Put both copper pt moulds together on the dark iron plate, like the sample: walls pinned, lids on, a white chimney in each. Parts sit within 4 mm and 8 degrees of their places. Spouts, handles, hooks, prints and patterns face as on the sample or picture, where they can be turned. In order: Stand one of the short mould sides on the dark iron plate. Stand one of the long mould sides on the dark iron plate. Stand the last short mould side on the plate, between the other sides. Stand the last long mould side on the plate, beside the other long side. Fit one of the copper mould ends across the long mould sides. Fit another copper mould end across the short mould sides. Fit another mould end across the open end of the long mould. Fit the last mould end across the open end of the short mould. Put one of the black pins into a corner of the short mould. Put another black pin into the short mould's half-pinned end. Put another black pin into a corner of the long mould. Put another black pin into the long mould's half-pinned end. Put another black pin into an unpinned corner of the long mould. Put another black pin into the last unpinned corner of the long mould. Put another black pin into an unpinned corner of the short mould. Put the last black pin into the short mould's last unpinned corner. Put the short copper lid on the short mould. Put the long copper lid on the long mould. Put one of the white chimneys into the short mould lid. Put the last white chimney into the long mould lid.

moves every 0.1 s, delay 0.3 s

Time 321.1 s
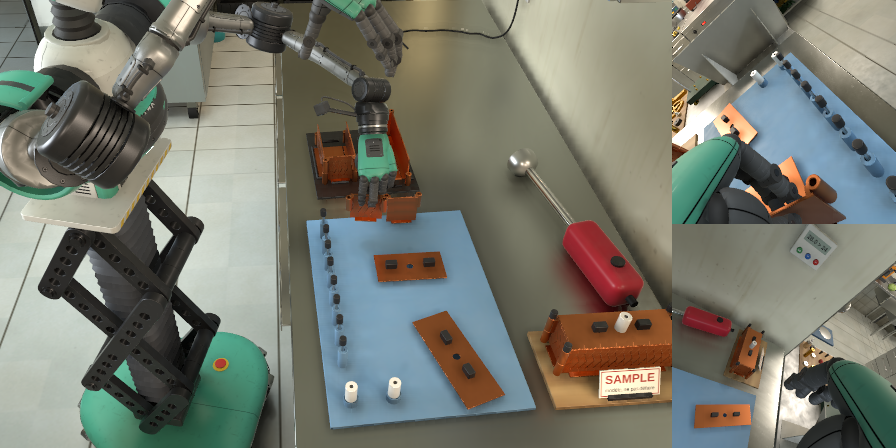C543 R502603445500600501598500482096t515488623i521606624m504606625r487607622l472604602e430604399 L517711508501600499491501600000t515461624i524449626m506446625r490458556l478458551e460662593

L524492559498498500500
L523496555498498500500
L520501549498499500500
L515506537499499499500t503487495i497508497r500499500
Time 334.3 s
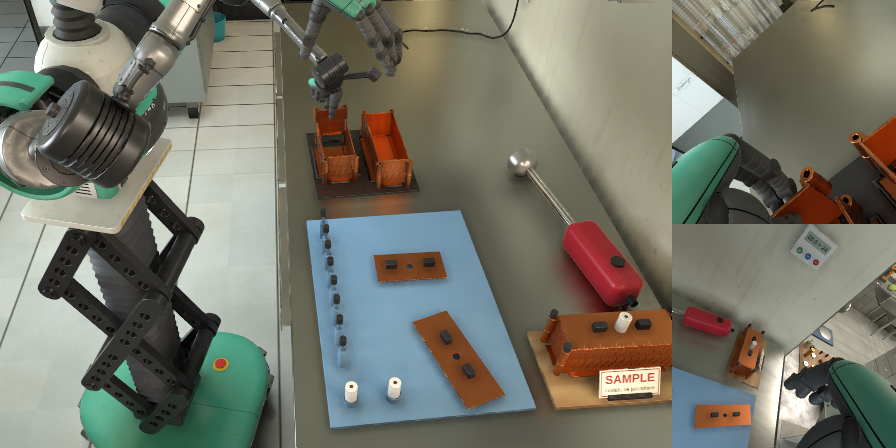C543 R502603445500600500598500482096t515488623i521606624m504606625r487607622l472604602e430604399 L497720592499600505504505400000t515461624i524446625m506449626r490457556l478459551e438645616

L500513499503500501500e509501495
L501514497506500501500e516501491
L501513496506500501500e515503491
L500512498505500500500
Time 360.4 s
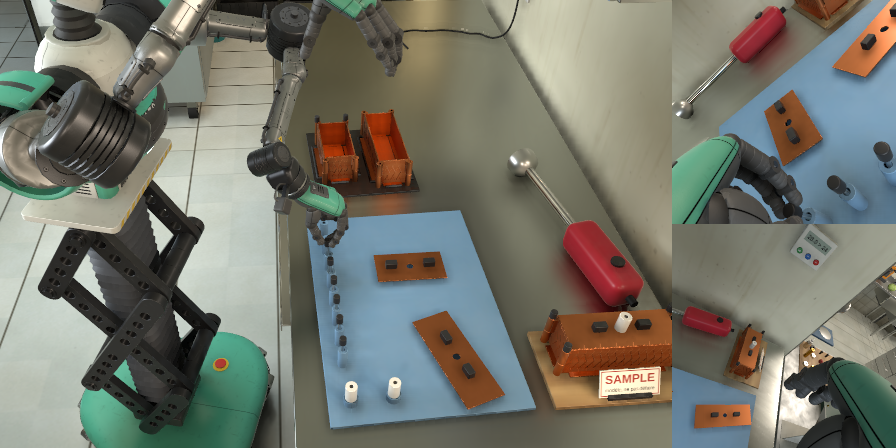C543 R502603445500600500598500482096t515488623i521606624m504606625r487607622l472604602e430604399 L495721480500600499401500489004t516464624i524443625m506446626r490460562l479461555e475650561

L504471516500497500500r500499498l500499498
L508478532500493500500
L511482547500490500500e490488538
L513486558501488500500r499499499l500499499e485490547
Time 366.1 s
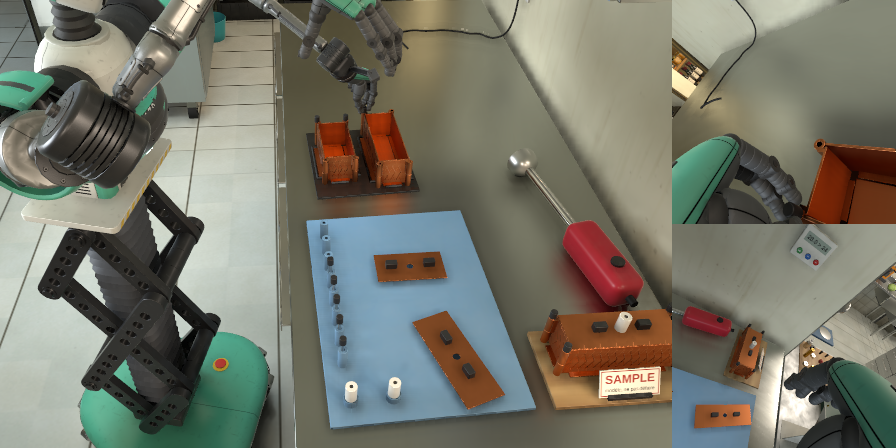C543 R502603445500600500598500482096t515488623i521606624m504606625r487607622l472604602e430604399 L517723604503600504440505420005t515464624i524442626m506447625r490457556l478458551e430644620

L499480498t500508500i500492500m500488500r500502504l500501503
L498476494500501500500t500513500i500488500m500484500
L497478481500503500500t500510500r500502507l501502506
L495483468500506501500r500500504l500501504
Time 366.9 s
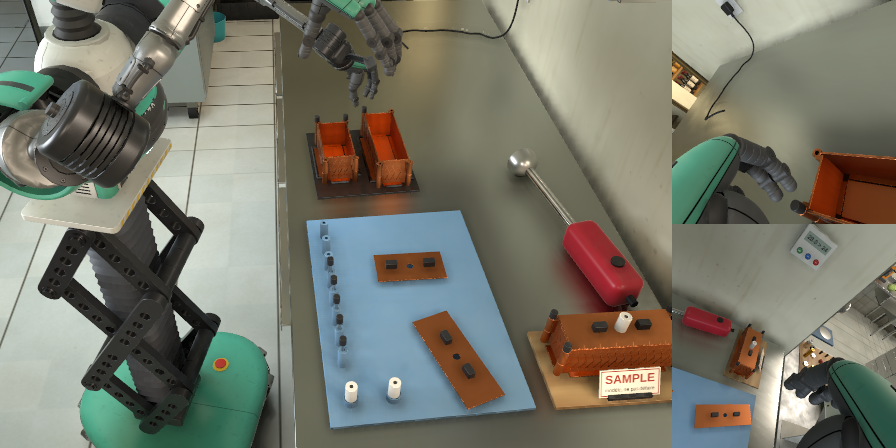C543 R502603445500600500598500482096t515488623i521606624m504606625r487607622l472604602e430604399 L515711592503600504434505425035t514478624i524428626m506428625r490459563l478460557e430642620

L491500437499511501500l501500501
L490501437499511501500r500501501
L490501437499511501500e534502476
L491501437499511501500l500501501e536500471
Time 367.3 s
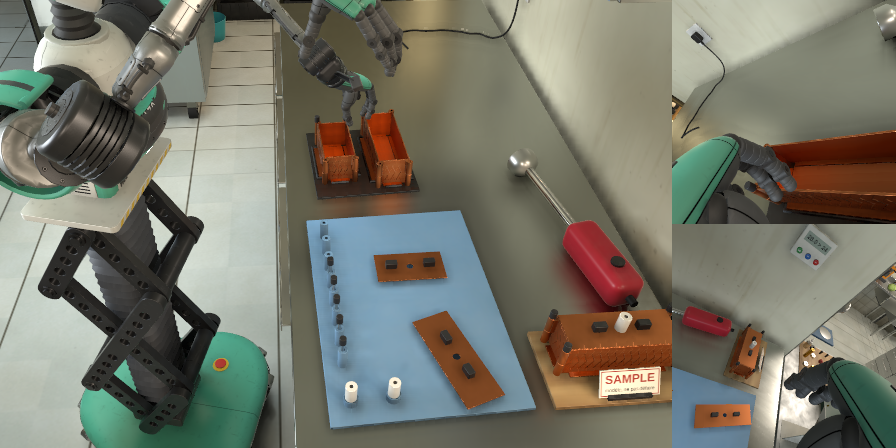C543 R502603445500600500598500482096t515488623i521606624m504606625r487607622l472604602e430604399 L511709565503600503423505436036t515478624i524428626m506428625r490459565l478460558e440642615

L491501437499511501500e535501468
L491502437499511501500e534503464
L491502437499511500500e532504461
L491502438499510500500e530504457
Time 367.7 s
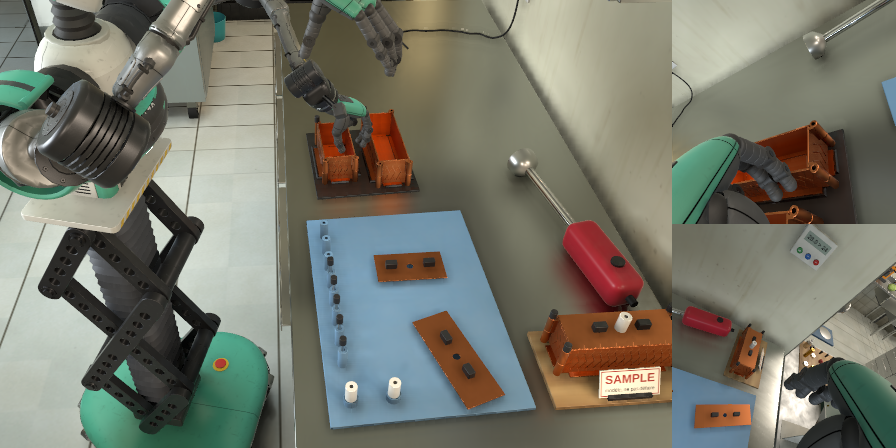C543 R502603445500600500598500482096t515488623i521606624m504606625r487607622l472604602e430604399 L507710538502600502414503449036t515478624i524428626m506428625r490460566l479461559e455643603

L491502437499511501500
L491502437499511501500
L490503437499511501500
L490504438499511500500e515505450
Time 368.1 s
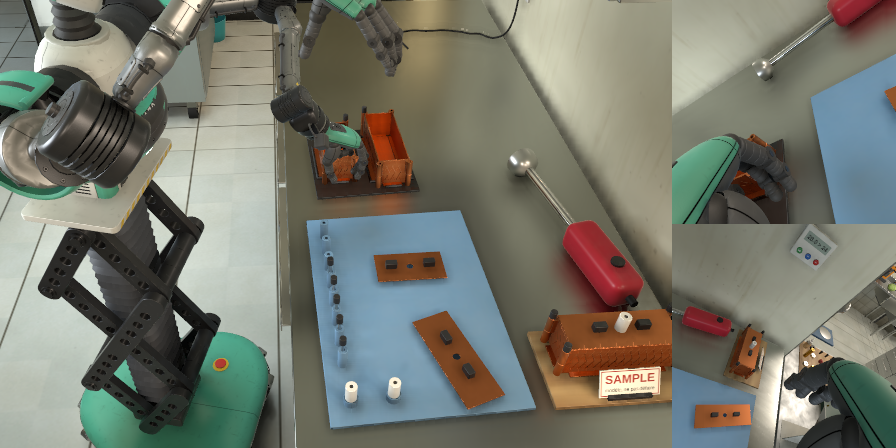C543 R502603445500600500598500482096t515488623i521606624m504606625r487607622l472604602e430604399 L503711512502600501407502463036t515478624i524428626m506428625r490460566l479461560e468645585

L491504440499511500500e511504450
L492505443499510500500e507505453
L493507452499508501500e503508460
L494507463499506500500e501506469
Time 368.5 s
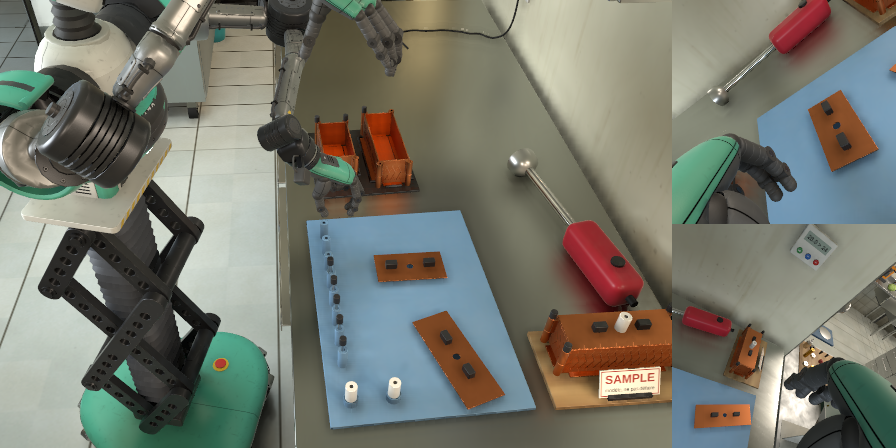C543 R502603445500600500598500482096t515488623i521606624m504606625r487607622l472604602e430604399 L499713486501600500402501479036t515478624i524428626m506428625r490460566l479461560e475648564

L497507478499504500500
L498508490
hold
hold
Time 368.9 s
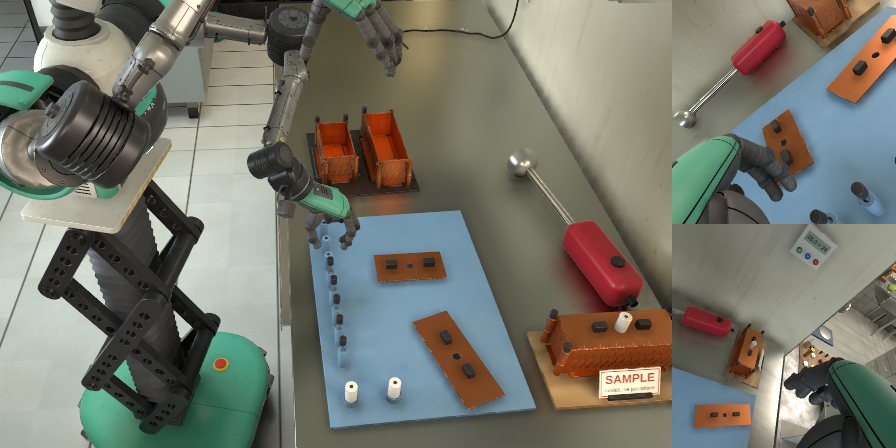C543 R502603444500600500598500482096t515488623i521606624m504606625r487607622l472604602e430604399 L496716469500600500401500488036t515478624i524428626m506428625r490460566l479461560e475650550

hold
hold
L500504500500501500500t500498500i500504500m500503500
L500508500t500496500i500506500m500505500
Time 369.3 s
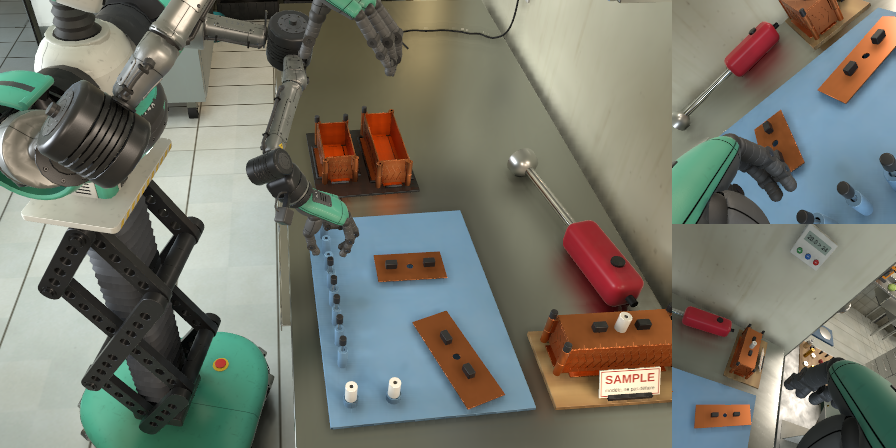C543 R502603445500600500598500482096t515488623i521606624m504606625r487607622l472604602e430604399 L496717468500600499401500488036t515478624i524428626m506428625r490460566l479461560e475651550

L500512500t500496500i500507500m500505500
L500513500t500496500i499507500m500505500
L500512500t500497500i499507500m500505500
L500508500t500497500i500507499m500505500
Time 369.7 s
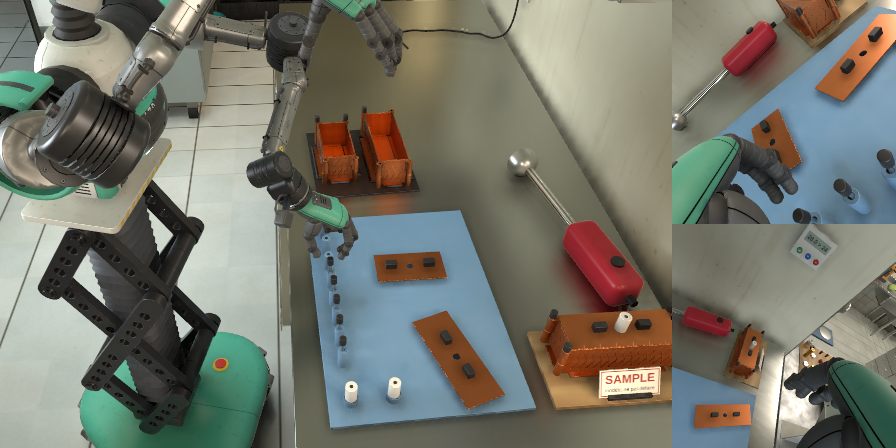C543 R502603445500600500598500482096t515488623i521606624m504606625r487607622l472604602e430604399 L496720468500600499401500489028t515475624i524433626m506432625r490460566l479461560e475653550

L499504500t500496500i500507499m500505500
Li500506500m500505500
Lt499496500m500505500
Lt499496500i500505500m500505500
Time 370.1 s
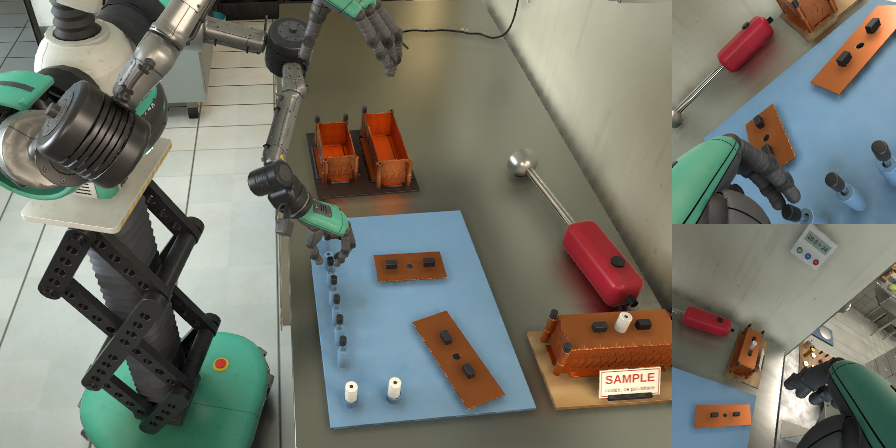C543 R502603445500600500598500482096t515488623i521606624m504606625r487607622l472604602e430604399 L496724468500600499401500489017t516472624i524442625m506438625r490460566l479461560e474655549

Lt500496500i500500499m500506499
Lt500495500m500500499
Lt500495500
Lt500499500m500501499
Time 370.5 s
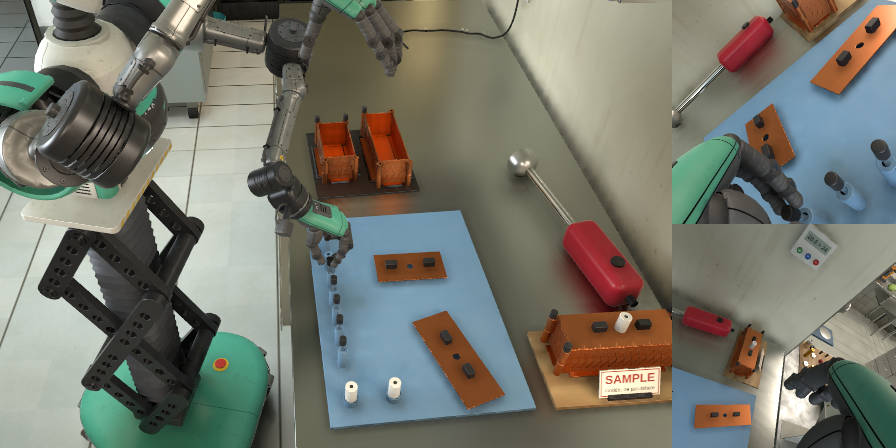C543 R502603445500600500598500482096t515488623i521606624m504606625r487607622l472604602e430604399 L496724468500600499401500489008t515467624i524445626m506443626r490460566l479461560e474655549

L500497500t500496498i499504499m500506498l500500499
L500494500t501492497i499506498m500508497r500500497l501500497
L500489500
L500483500i499504499m500505498r500500497l501499497e502489502
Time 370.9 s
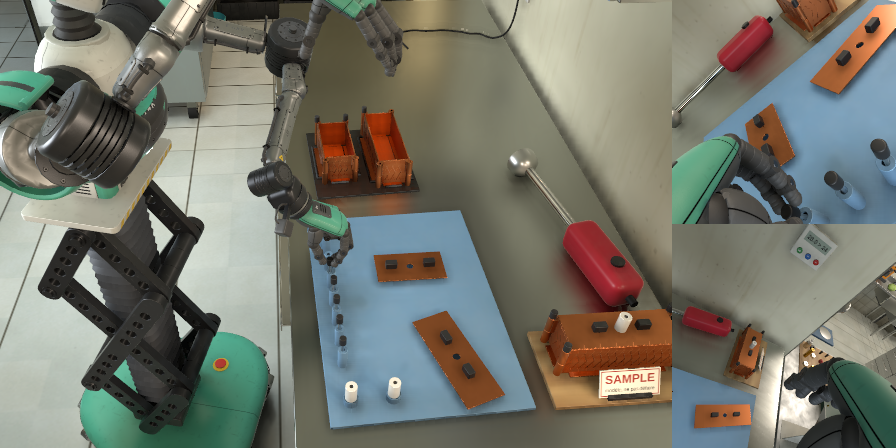C543 R502603445500600500598500482096t515488623i521606624m504606625r487607622l472604602e430604399 L496724468500600499401500489007t515465624i524444625m506442625r490460566l479461559e474655549

L500471500t501491497r500500497l501499497e503483503
L500462502
L501463508r500500497l500500498
L504469517i499505498m499506498r500500497l500500498
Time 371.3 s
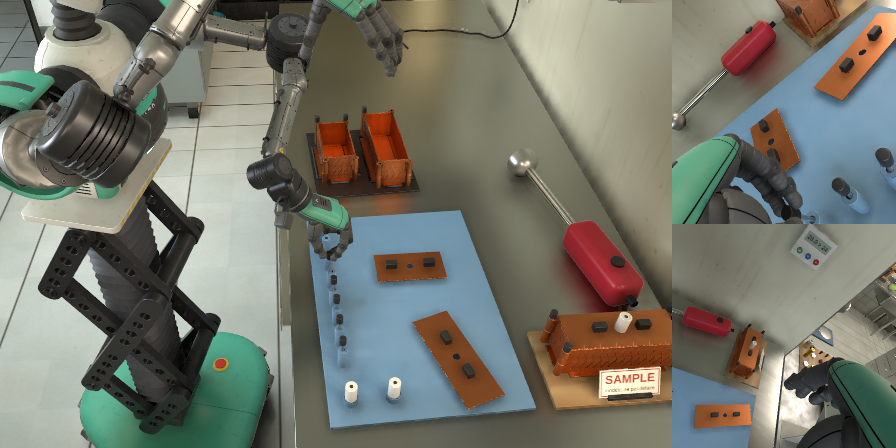C543 R502603445500600500598500482096t515488623i521606624m504606625r487607622l472604602e430604399 L496716468500600499401500489005t515464624i524445625m506444625r491460562l479460556e475650550

L508475532i499504498l500500498
L511478547m500505498r499499498l500499498e495485547
L513483558r499499498e489487558
L514488563t500491497m500505497e483489560
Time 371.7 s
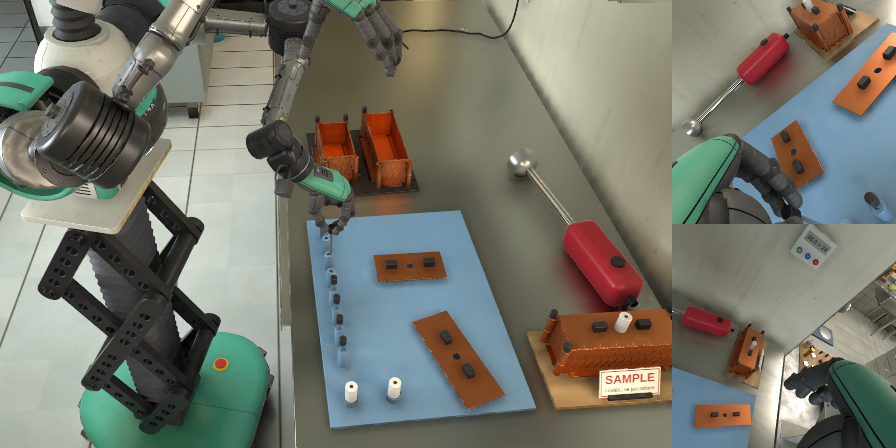C543 R502603444500600501598500482096t515488623i521606624m504606625r487607622l472604602e430604399 L498703475500600499401500489004t515464624i524446625m506444625r491460559l479460553e476644559

L514492564t500489497i499505499m499506497r500499499l500499499
L514494564501499500500t501488496i499506498m499507497
L514495564r500498499
L514497565t501488496m500508497e462497549
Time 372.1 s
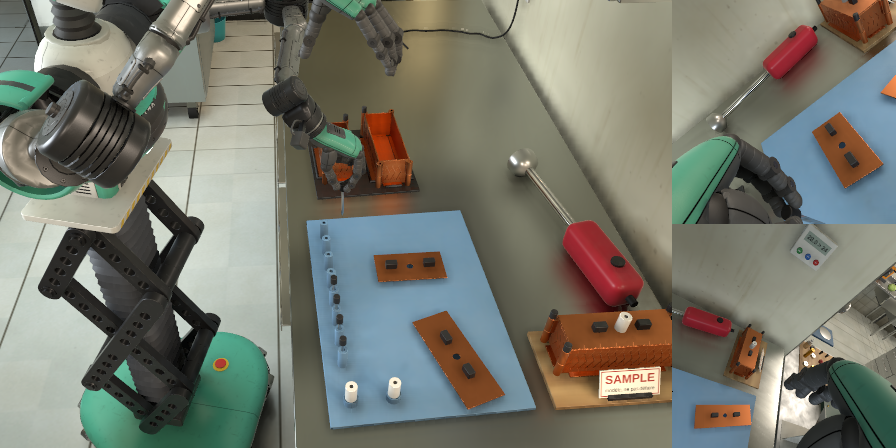C543 R502603445500600500598500482096t515488623i521606624m504606625r487607622l472604602e430604399 L503697501500600499401500489004t515464624i524445625m506444625r490459557l479459551e469640584

L514498565e458498546
L514498565500499500500e456498541
L514501565
L515500564
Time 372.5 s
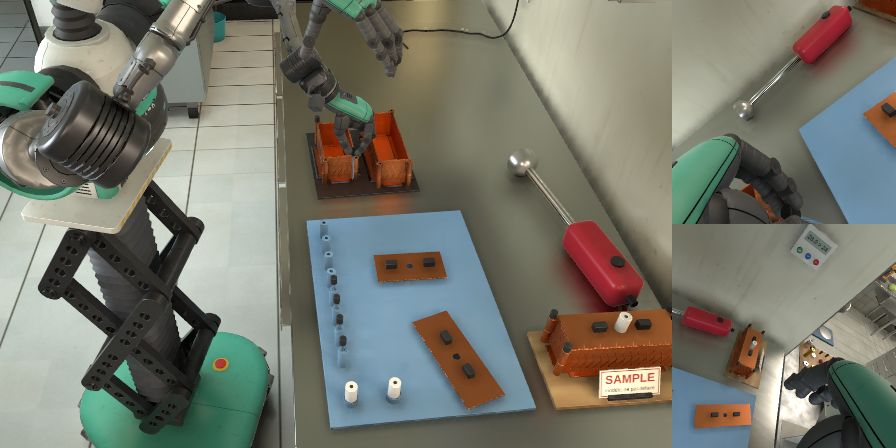C543 R502602445500600500598500482096t515488623i521606624m504606625r487607622l472604602e430603399 L510695528501600500401501488003t515463624i524446625m506444626r490457556l478458551e453639605

L515501564
L514501564
L514502564500499500500
L514503564
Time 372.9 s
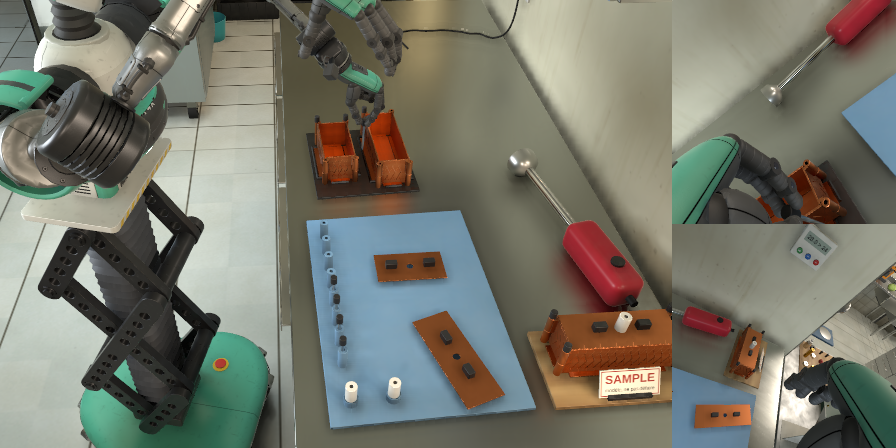C543 R502603445500600500598500482096t515488623i521606624m504606625r487607622l472604602e430604399 L516696555501600500401500488003t515463624i524446625m506444626r490457556l478458551e436640618

L514504562
L513506559
L511509548
L508511536
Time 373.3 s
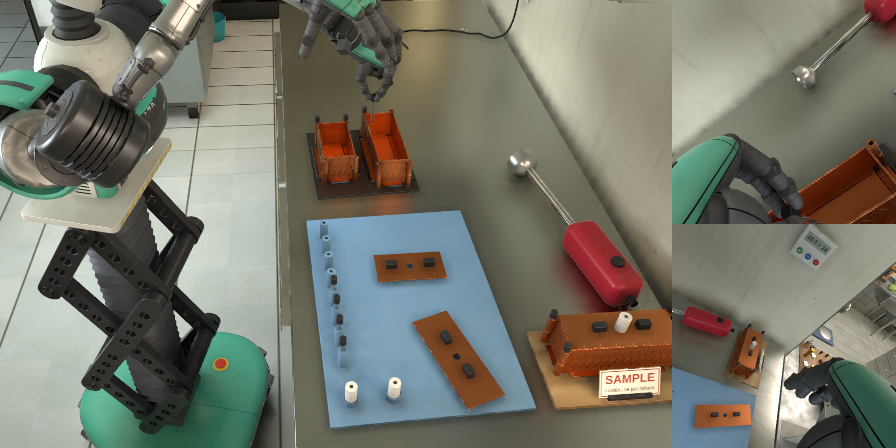C543 R502603445500600500598500482096t515488623i521606624m504606625r487607622l472604602e430604399 L522697582500600499401500487003t515463624i524446625m506444626r490457556l478458551e424640622

L504511520
L502510508t500490497i499504499m500507497
Lt500492498i499503499m500506497
L500502499
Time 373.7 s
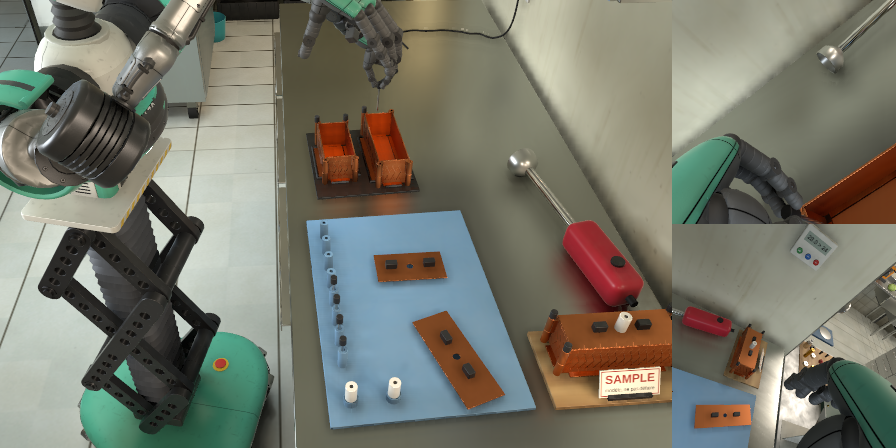C543 R502603445500600500598500482096t515488623i521606624m504606625r487607622l472604602e430604399 L526701598500600499401500487003t515463624i524446625m506444626r490457556l478458551e422641623

hold
hold
L503500503501500500500
L507500507
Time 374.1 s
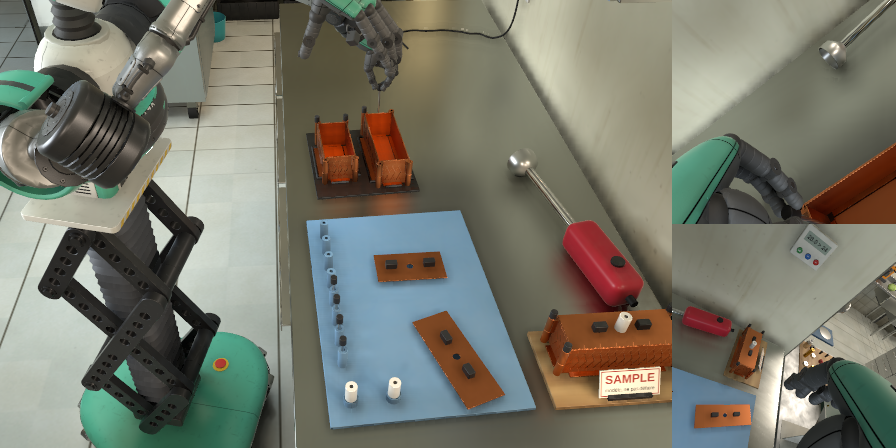C543 R502603445500600500598500482096t515488623i521606624m504606625r487607622l472604602e430604399 L526703598500600499401500487004t515464624i524446625m506444626r490457556l478458551e422641623

L512500510501500499500
L514501511501500499500
L514503512502500499500
L513503512
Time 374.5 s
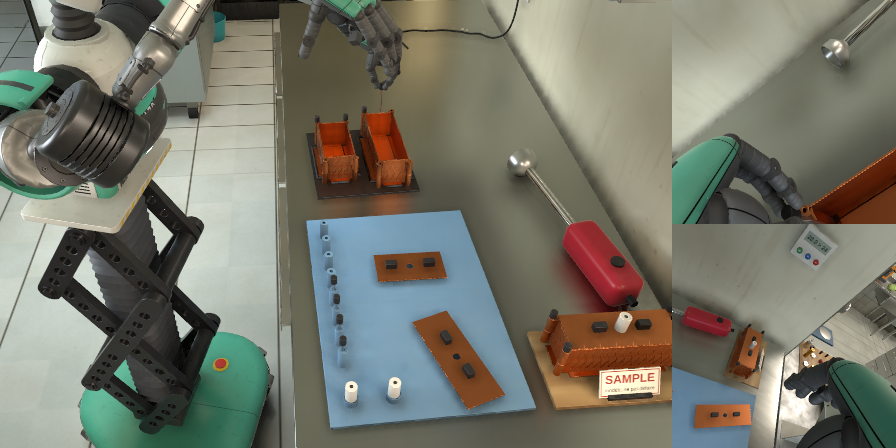C543 R502603445500600500598500482096t515488623i521606624m504606625r487607622l472604602e430604399 L529703601501600501401501487004t515464624i524446625m506444626r490457556l478458551e424641622

L510503510
L507502506501500499500
L503503503
L501504501
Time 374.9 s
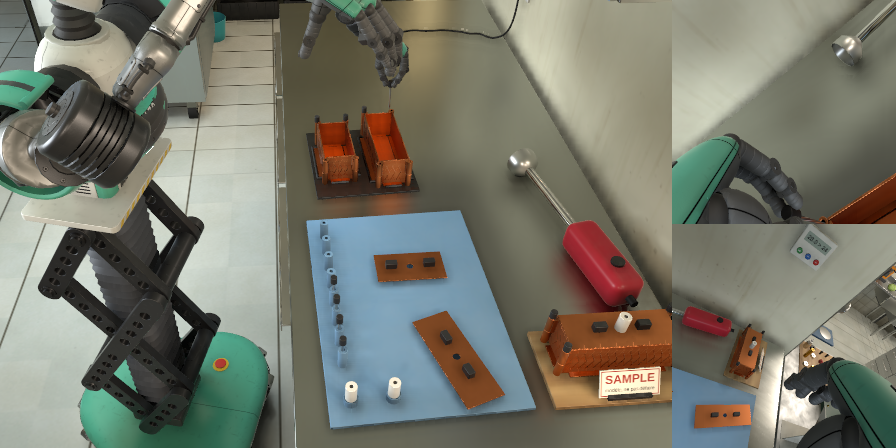C543 R502603445500600500598500482096t515488623i521606624m504606625r487607622l472604602e430604399 L534705606501600502401502487004t515464624i524446625m506444626r490457556l478458551e428642621

L500505500
L500505499
L500505499
L500504500
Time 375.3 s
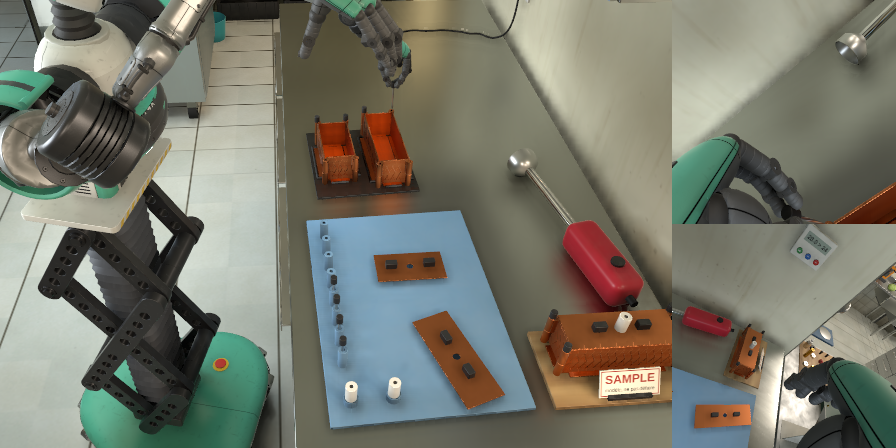C543 R502603445500600500598500482096t515488623i521606624m504606625r487607622l472604602e430604399 L535706606502600503401502487004t515464624i524446625m506444626r490457556l478458551e429642621

hold
L499501500
hold
hold
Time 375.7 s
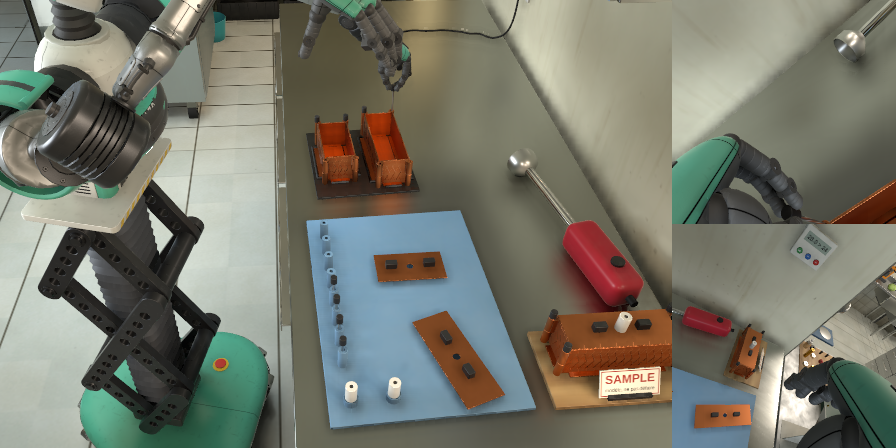C543 R502603445500600500598500482096t515488623i521606624m504606625r487607622l472604602e430604399 L535708606502600503401503487004t515464624i524446625m506444626r490457556l478458551e429642621

L500504500
L500510500
L500517500
L500521500
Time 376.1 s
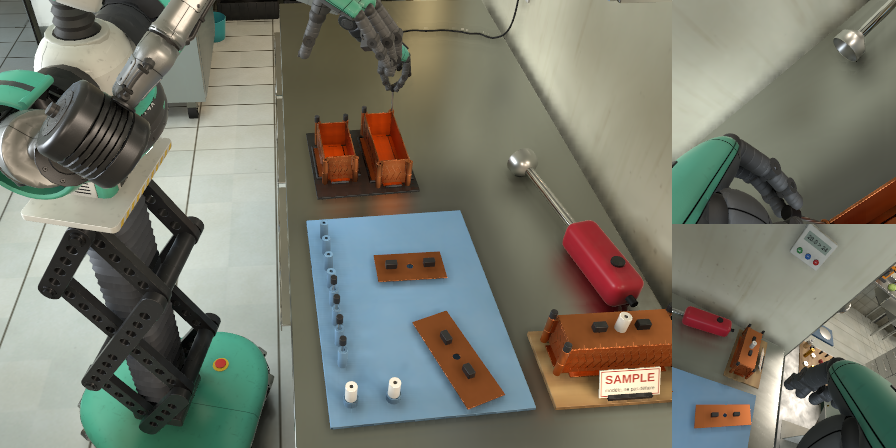C543 R502603445500600500598500482096t515488623i521606624m504606625r487607622l472604602e430604399 L535709606502600503401503487004t515464624i524446625m506444626r490457556l478458551e429642621

L500522500e507501498
L500522500e507500497
L500516500
L499512500
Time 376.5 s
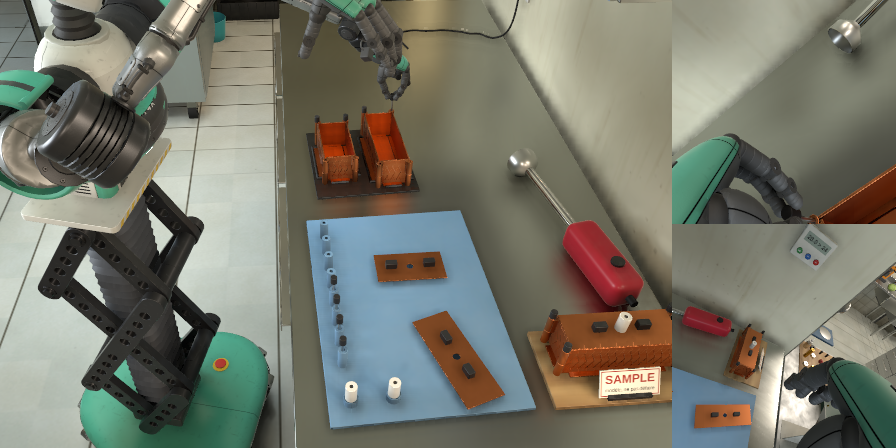C543 R502603445500600500598500482096t515488623i521606624m504606625r487607622l472604602e430604399 L535717606502600503401502487004t515464624i524446625m506444626r490457556l478458551e431643620

L500506499
hold
hold
hold
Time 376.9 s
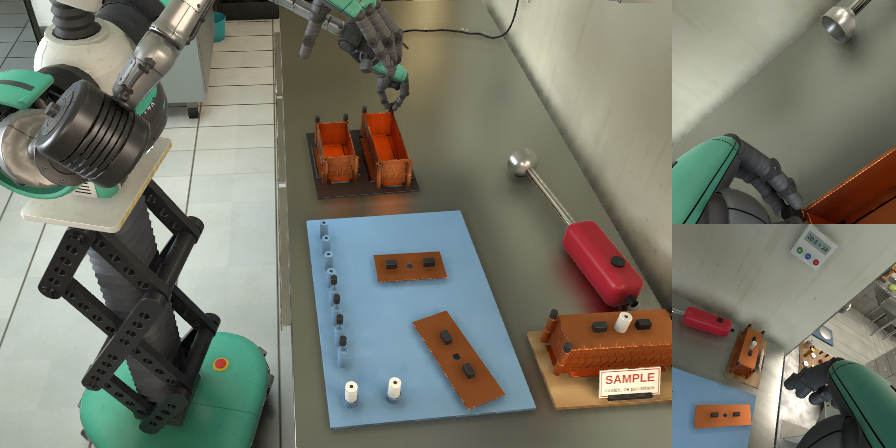C543 R502603445500600500598500482096t515488623i521606624m504606625r487607622l472604602e430604399 L535723606502600503401503487004t515464624i524446625m506444626r490457556l478458551e433644619

L500501500t500496499i500501500m500503499
Lt500499500i500501500m500501500
Lt500501500i500499500m500499500
L500498500t500502500i500498500m500498500
L500492500t500502500i500497500m500498500
L500485500t500503500i500497500m500497500
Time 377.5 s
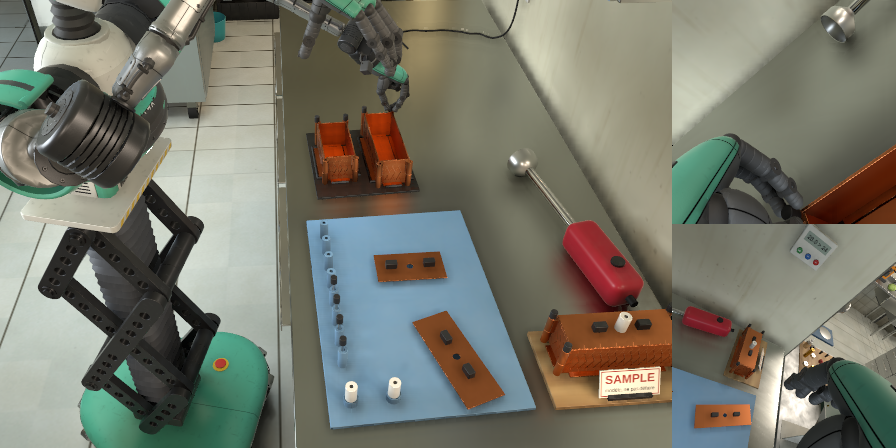C543 R502603445500600500598500482096t515488623i521606624m504606625r487607622l472604602e430604399 L536723606502600503401503487005t515465624i524446625m506443626r490457556l478458551e433644619

L499479498t500508500i500490500m500491499r500501502l500500502
L498476493t500513500i500485500m500486499r500502506l500501503
L495478480t500510500l501502506
L492484465r500501503
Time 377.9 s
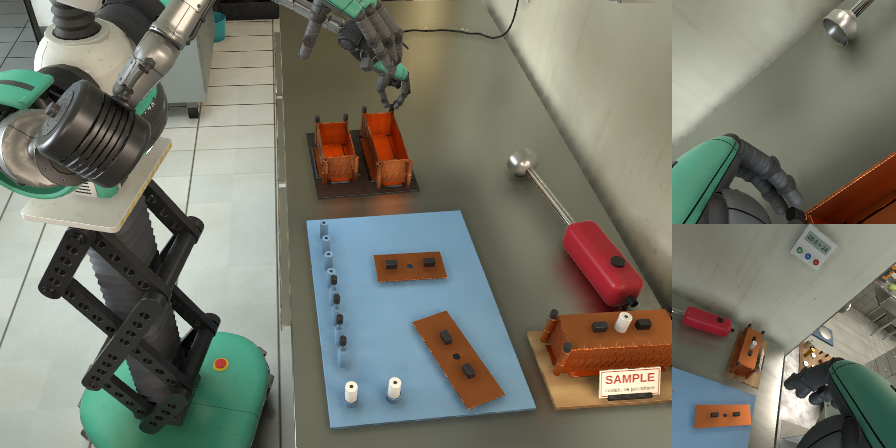C543 R502603445500600500598500482096t515488623i521606624m504606625r487607622l472604602e430604399 L535719606502600503401503487012t515468624i524442625m506440626r490457556l478458551e431643620

L489488451t500501500r500500502l500500503
L486492442r500500502l500500502
L485496438499500501500
L484499437r500500502l500500502
